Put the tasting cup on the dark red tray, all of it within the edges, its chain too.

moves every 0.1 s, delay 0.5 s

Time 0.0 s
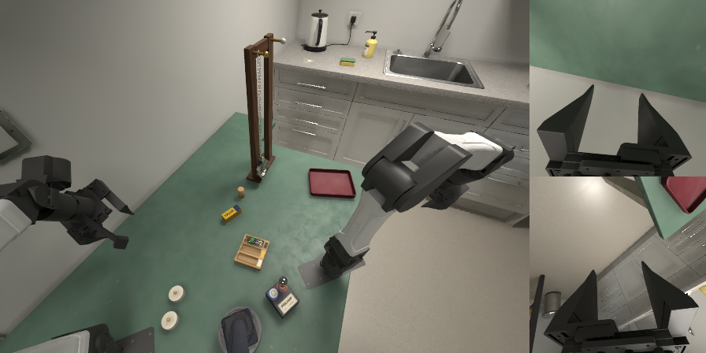C548 R617637353514591540447472580075 L403633324495589545436531430075

hold
R498497500501499500500
R494493501502497499497
R487485504504494499500
R480477506507491498496
R470468509511486497500
R462460511514482496496
R455456512515479496500
R451454511516477496496
R448454513517477496500
R447454515517477496496
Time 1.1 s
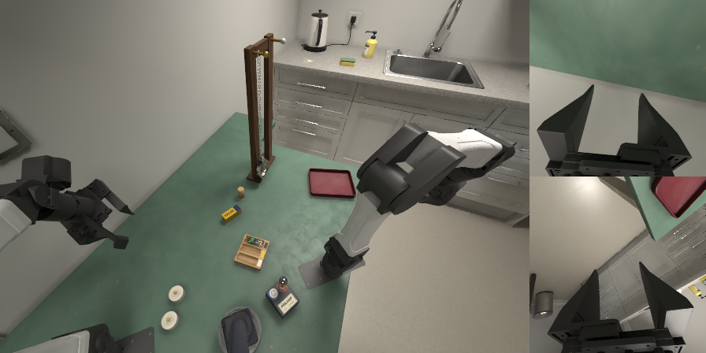C548 R611631355511587547440468573068 L403633324495589545436531430075

R445455517517477496500
R444455516517477495496
R443458515517477495500
R442460514517477496496
R442462514516477497500
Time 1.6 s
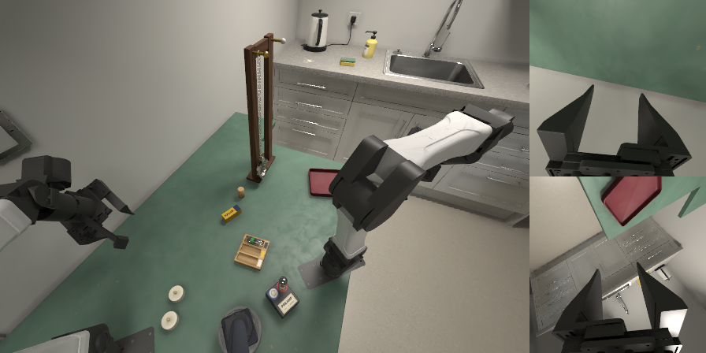C548 R589609361496571571417458537056 L403633324495589545436531430075

R441463516517478496496
R440465518517478496500
R438466519518477496496
R439469519517478496500
R437469518518478496497
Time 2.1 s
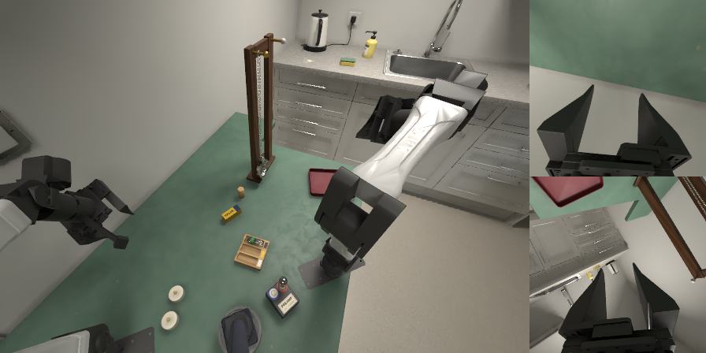C548 R562589370470550581408462490048 L403633324495589545436531430075

R440472516517480497500
R445477515515481497500
R454483513511485498500
R463487512510488498497
R474490509507491498500
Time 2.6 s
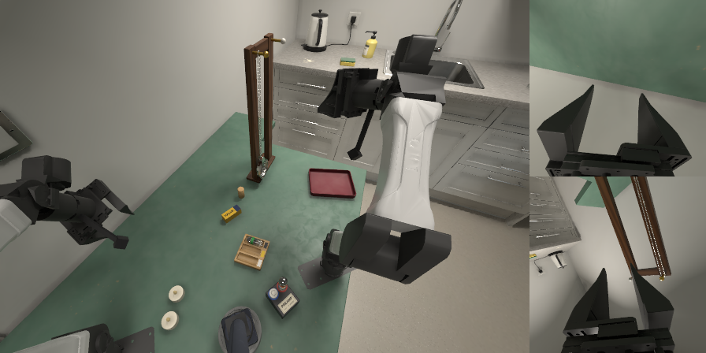C548 R533574379442531575419478446037 L403633324495589545436531430075

R483493506505494499500
R491495504504497500500
R494497502502498500500
R496498502501499499500
hold
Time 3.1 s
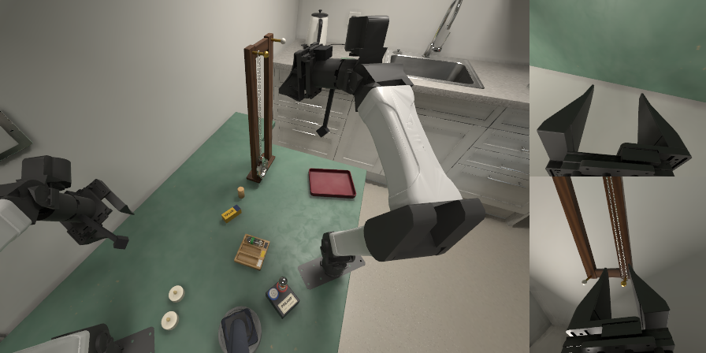C548 R510565386424519562437496423034 L403633324495589545436531430075

hold
R499500501
R494502506
R487503511
R481505516
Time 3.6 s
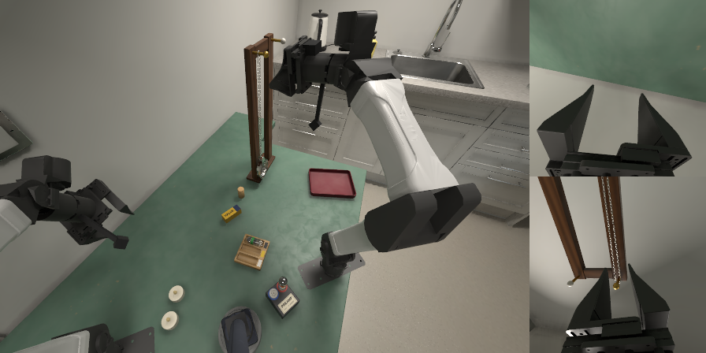C548 R506563387421518559440500420034 L403633324495589545436531430075

R478505519
R480504518
R484502514
R491501508
R495499504
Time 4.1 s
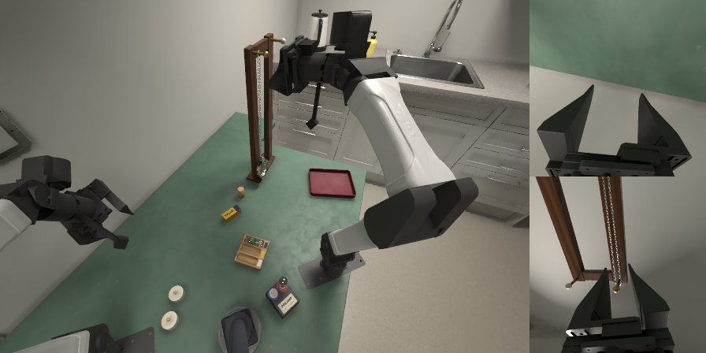C548 R503564390421518559441500420034 L403633324495589545436531430075

hold
R498499502
hold
R499500501500500501466
hold
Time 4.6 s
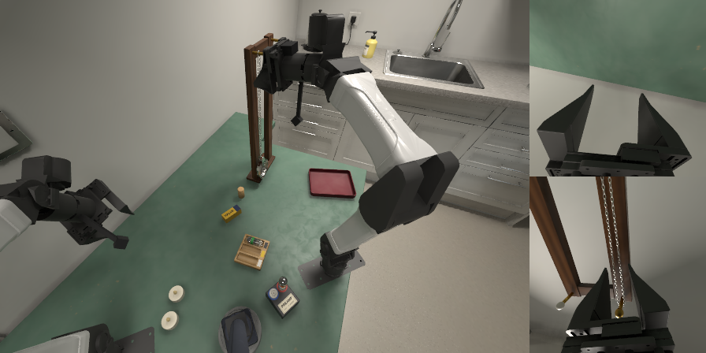C548 R496567396421518559440500420034 L403633324495589545436531430075

hold
hold
hold
hold
hold
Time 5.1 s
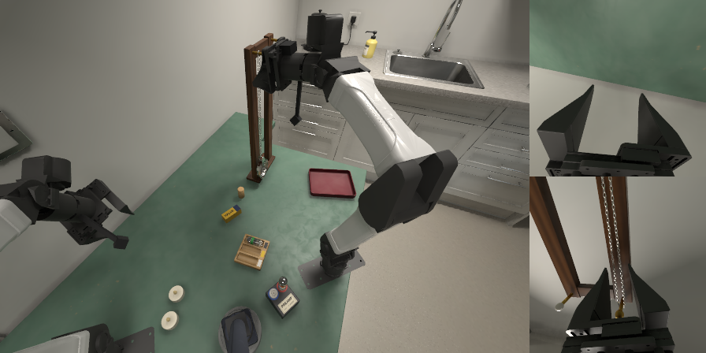C548 R496566397421518559440500420016 L403633324495589545436531430075

hold
R505499497
R512498495
R516499493
R517499493
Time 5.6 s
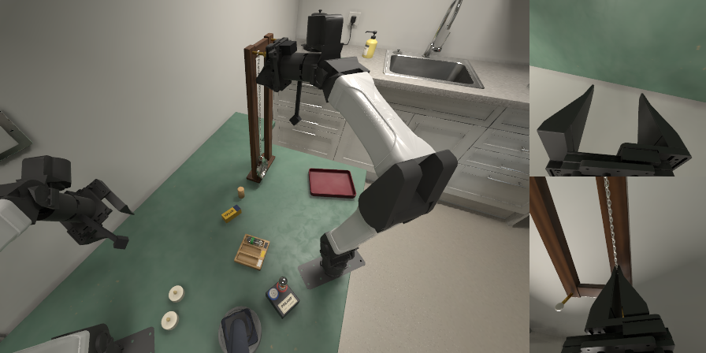C548 R495566397421517559440500420002 L403633324495589545436531430075

R517500492501500500500
R517501491500500500500
R518500491499500501500
R520498492
R519493492499501501500
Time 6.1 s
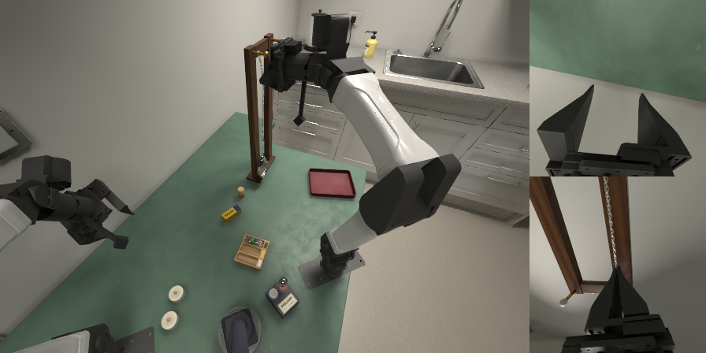C548 R500566395421517559440500420002 L403633324495589545436531430075

R520492492498501501500
R520489493496502501500
R520484493496503501500
R519478493495504501500
R511469493498502502500
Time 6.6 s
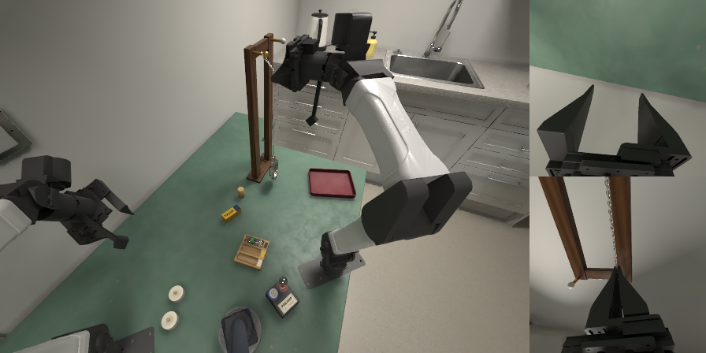C548 R508560391419511558442503419002 L403633324495589545436531430075

R503464495502500502500
R500465496
R499473498504500501500
R499481500
R500489501
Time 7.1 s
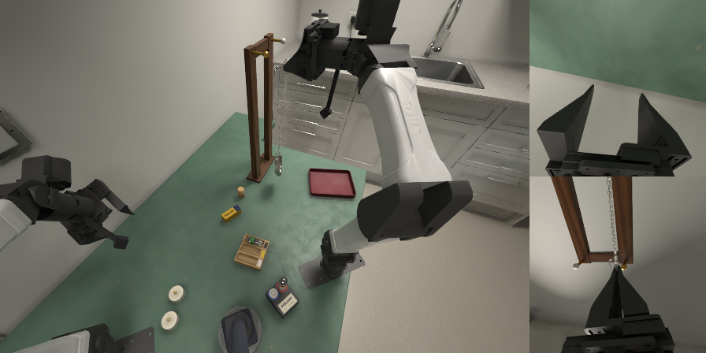C548 R514551389420512559440498420002 L403633324495589545436531430075

hold
hold
R500495499
hold
hold
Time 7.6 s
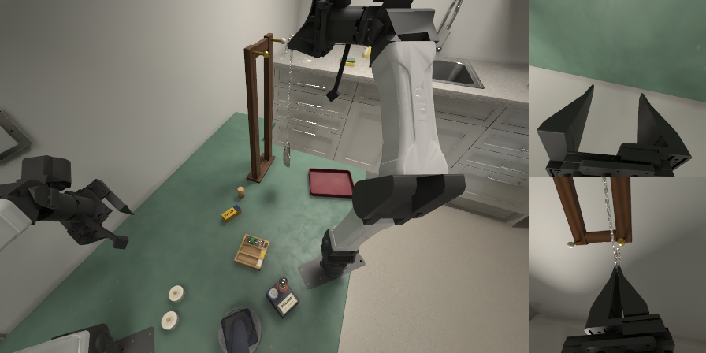C548 R514541388420510559440499420002 L403633324495589545436531430075

hold
R501495500502500500500
R504495500500503498500
R508495500499506496500
R516496501499509495500
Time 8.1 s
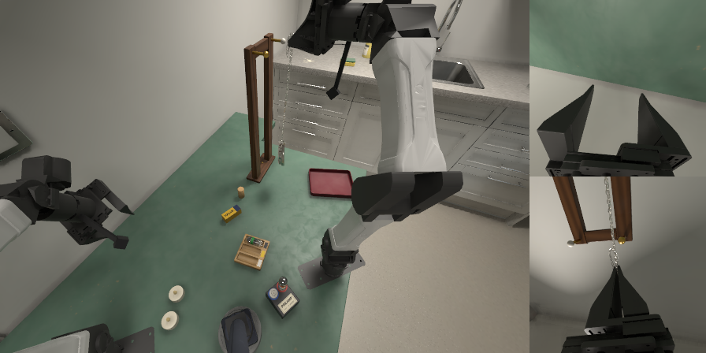C548 R514541388420510559440499420002 L403633324495589545436531430075

R523498501499510496500
R532500503499512497500
R540501503499513497500
R547503502498515496500
R552505500498516496500
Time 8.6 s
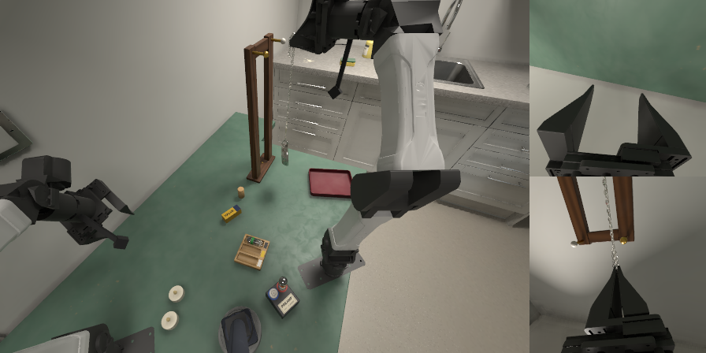C548 R518541389425516564435499424002 L403633324495589545436531430075

R556509501498516496500
R559513504498516496500
R559515504497516497500
R559517502496516497500
R555518501495514497500
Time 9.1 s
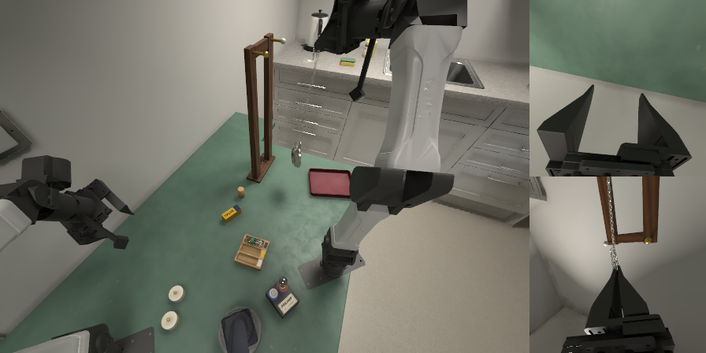C548 R535544390441523577420498440002 L403633324495589545436531430075

R549519501494513497500
R539520501494512497500
R531520500494511497500
R520522499493510497500
R512523499492508497500
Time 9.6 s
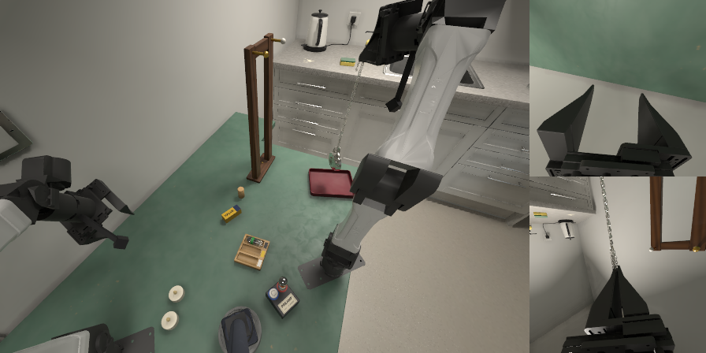C548 R564552391467533589406499466002 L403633324495589545436531430075

R506524498491505497500
R499523499491502497500
R492523500491501497500
R486523501491501497500
R481523502491501497500
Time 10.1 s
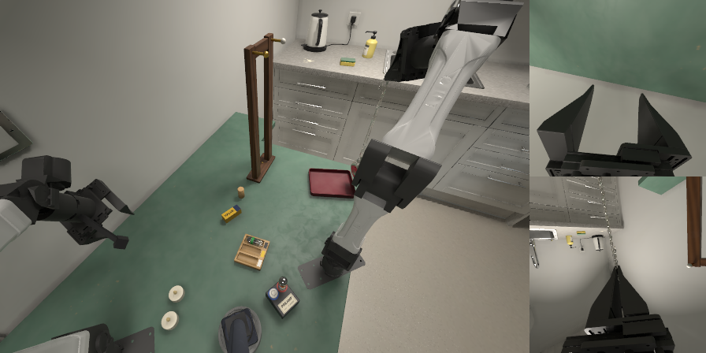C548 R580564390486546587401498485002 L403633324495589545436531430075

R477523502490500498500
R475524503490501498500
R475526502490501498500
R478528501490501498500
R482530500490501498500
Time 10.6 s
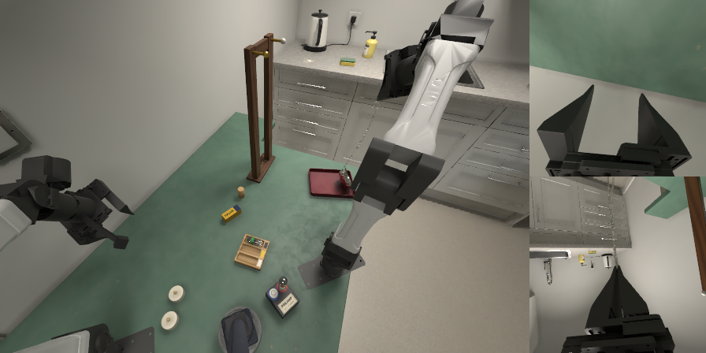C548 R577578390491562578401499489002 L403633324495589545436531430075

R487532498491501498500
R491535495492501498500
R492541494493501499500
R492548493493501499500
R493555493494501499500
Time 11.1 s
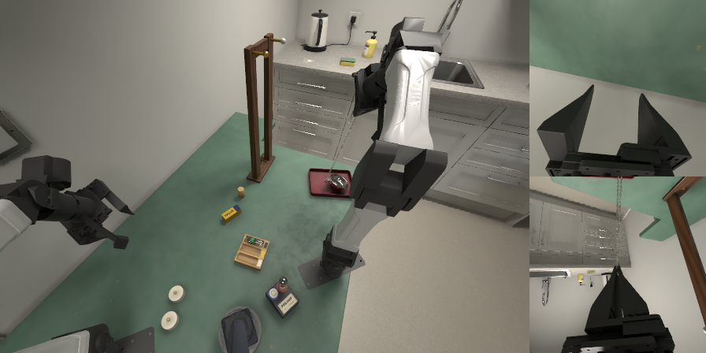C548 R565592391493577564401499490002 L403633324495589545436531430075

R495557493496501499500
R497556494498501500500
R499553496499500500500
R499551498499500500500
R498549499
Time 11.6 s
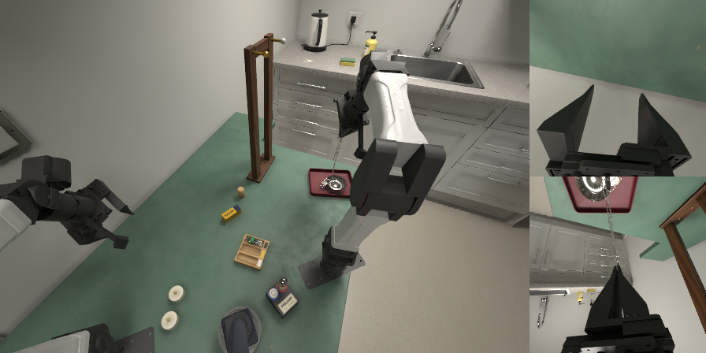C548 R561613388495585553400500491002 L403633324495589545436531430075

R499546499
R498543499
R498534498
R499523499
R500512500500501499500
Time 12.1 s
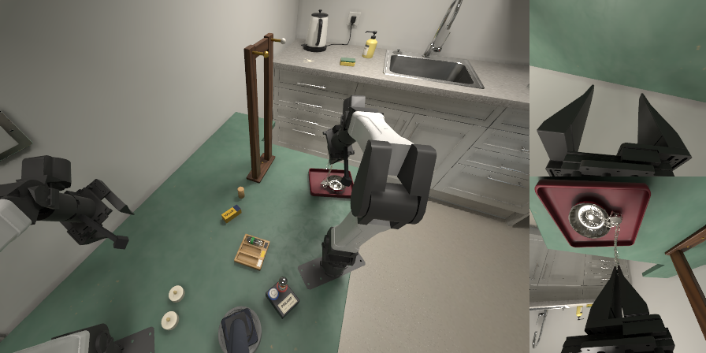C548 R560640387495587550400499492002 L403633324495589545436531430075

hold
hold
R500502499
R500502499500500500528
hold
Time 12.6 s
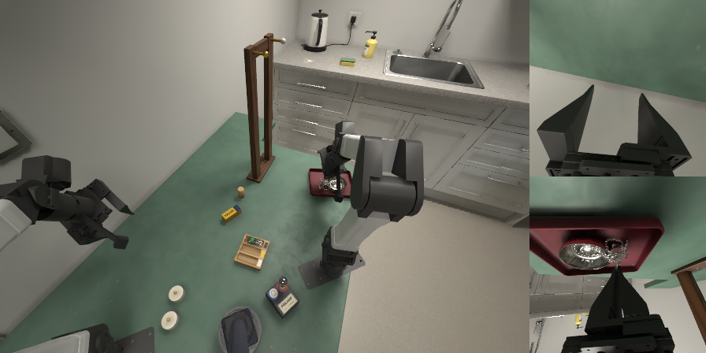C548 R559656386496587550400500492002 L403633324495589545436531430075

hold
hold
R500499499
R500492496
R499482492
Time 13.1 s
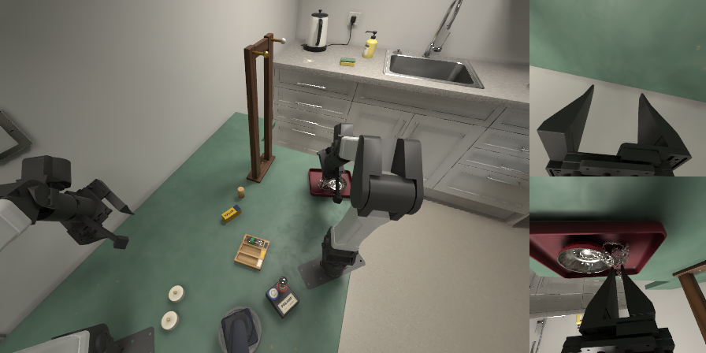C548 R559657386496587550400500492030 L403633324495589545436531430075

R500468488
R501457485
R501452484
R501453483
R501462485
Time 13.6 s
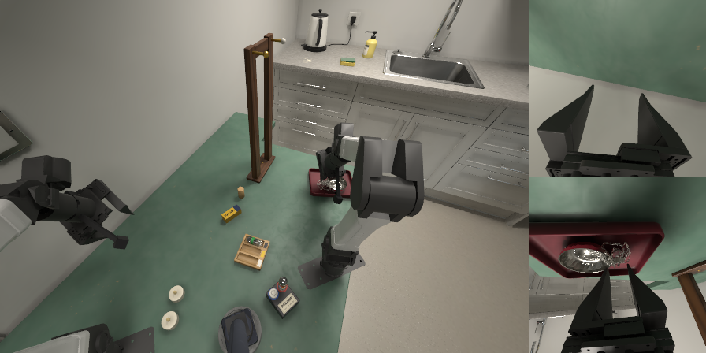C548 R559654384496587549400500493030 L403633324495589545436531430075

R501472487
R501484492
hold
hold
hold
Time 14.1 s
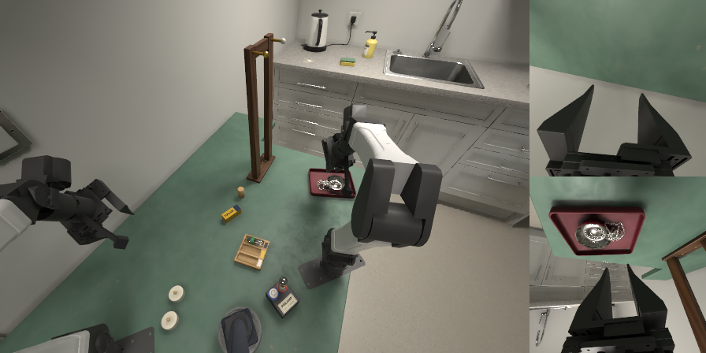C548 R560632377497587550400500493030 L403633324495589545436531430075

hold
hold
hold
hold
hold
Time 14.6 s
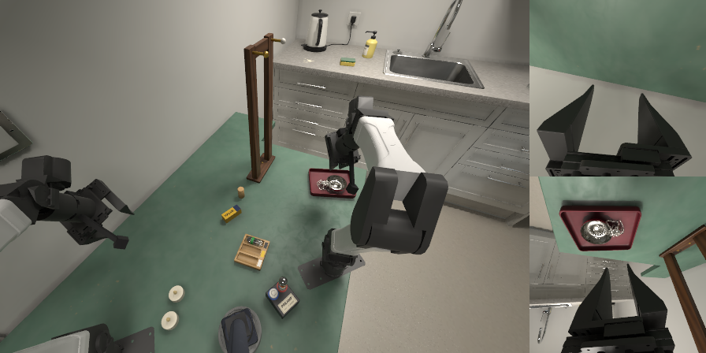C548 R560630375497587549400500493030 L403633324495589545436531430075

hold
hold
hold
hold
hold
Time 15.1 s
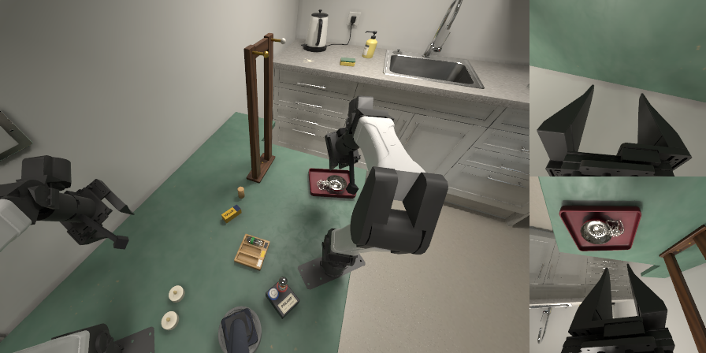C548 R560630375497587549400500493030 L403633324495589545436531430075

done
